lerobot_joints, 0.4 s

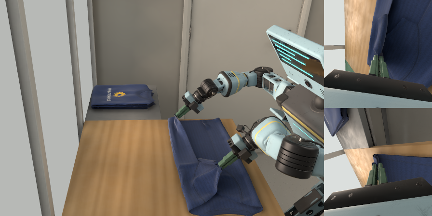R joints 143 104 -116 113 -116 45 -62, 483 -576 49, 69 -11 -72, -71 11 -70, 5. L joints 138 3 -102 118 56 -87 21, 464 -65 102, 69 -11 -72, -71 11 -70, 3. Torso joints 321. Base. Camera 965 913 874, -23 -86 -45, -97 24 3
{"right_j1.pos": 143.0, "right_j2.pos": 103.6, "right_j3.pos": -116.0, "right_j4.pos": 113.0, "right_j5.pos": -115.8, "right_j6.pos": 45.2, "right_j7.pos": -62.1, "right_grip.pos": 4, "left_j1.pos": 138.0, "left_j2.pos": 3.3, "left_j3.pos": -102.2, "left_j4.pos": 118.0, "left_j5.pos": 55.7, "left_j6.pos": -86.8, "left_j7.pos": 21.0, "left_grip.pos": 3, "t1.pos": 321.2, "forward.pos": 0.0, "left.pos": 0.0, "turn_left.pos": 0.0}

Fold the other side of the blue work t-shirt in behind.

{"right_j1.pos": 143.9, "right_j2.pos": 106.1, "right_j3.pos": -118.5, "right_j4.pos": 114.9, "right_j5.pos": -119.2, "right_j6.pos": 42.4, "right_j7.pos": -60.6, "right_grip.pos": 6, "left_j1.pos": 136.0, "left_j2.pos": 0.8, "left_j3.pos": -106.9, "left_j4.pos": 122.3, "left_j5.pos": 49.6, "left_j6.pos": -89.4, "left_j7.pos": 29.0, "left_grip.pos": 0, "t1.pos": 319.7, "forward.pos": 0.0, "left.pos": 0.2, "turn_left.pos": 0.0}
